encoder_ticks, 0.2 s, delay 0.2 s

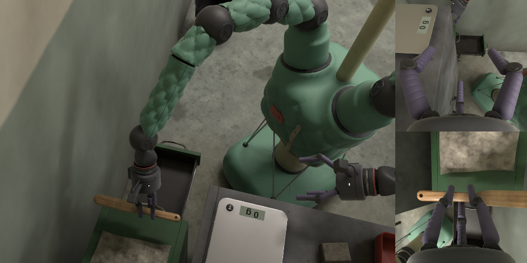R joints -6 61 11 62 21 29 91, 731 40 703, 30 51 -81, 94 -30 16, 30. L joints 39 -22 27 130 68 49 69, 387 239 923, 64 -58 -50, -42 -81 40, 102. Torso joints 62. Camera 803 375 1794, -27 -40 -88, -85 52 3
1980,2742,2174,2749,2283,2380,3081,30,2494,1799,2353,3532,2823,2602,2828,102,62

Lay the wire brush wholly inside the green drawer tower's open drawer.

2003,2653,2264,2874,2366,2206,3064,0,2494,1799,2353,3532,2823,2602,2828,102,62
